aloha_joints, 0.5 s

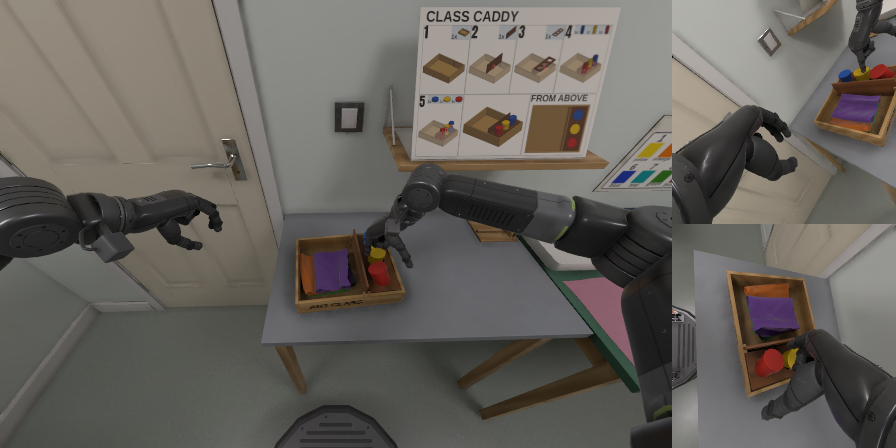R joints 88 40 -90 101 84 -70 9, 456 -127 144, -21 -26 -94, 57 75 -34, 72, tips 15 -12 123, 15 105 124, 6 44 75, -10 40 66, -21 39 59. L joints 74 85 -63 131 77 -48 22, 415 264 272, 23 -12 -97, -84 47 -26, 32, tips 15 -23 125, 24 -70 125, 6 -71 125, -10 -40 66, -21 -40 59. Torso joints 298. Base. Head 0 42. Camera 93 1 613, 72 0 -70, 0 -100 0
[1.288, 1.492, -1.097, 2.286, 1.349, -0.842, 0.381, 0.33, 0.015, -0.023, 0.125, 0.024, -0.070, 0.125, 0.006, -0.071, 0.125, -0.010, -0.040, 0.066, -0.021, -0.040, 0.059, 1.530, 0.699, -1.578, 1.759, 1.463, -1.224, 0.150, 0.75, 0.015, -0.012, 0.123, 0.015, 0.105, 0.124, 0.006, 0.044, 0.075, -0.010, 0.040, 0.066, -0.021, 0.039, 0.059, 0.298, 0.000, 0.000, 0.000, -0.001, 0.732]

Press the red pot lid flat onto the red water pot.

[1.287, 1.492, -1.097, 2.286, 1.349, -0.841, 0.380, 0.33, 0.015, -0.023, 0.125, 0.024, -0.071, 0.125, 0.006, -0.071, 0.126, -0.010, -0.040, 0.066, -0.022, -0.040, 0.059, 1.505, 0.695, -1.588, 1.750, 1.441, -1.206, 0.148, 0.74, 0.015, -0.012, 0.123, 0.015, 0.106, 0.124, 0.006, 0.044, 0.075, -0.010, 0.041, 0.065, -0.021, 0.039, 0.059, 0.298, 0.000, 0.000, 0.000, 0.000, 0.732]
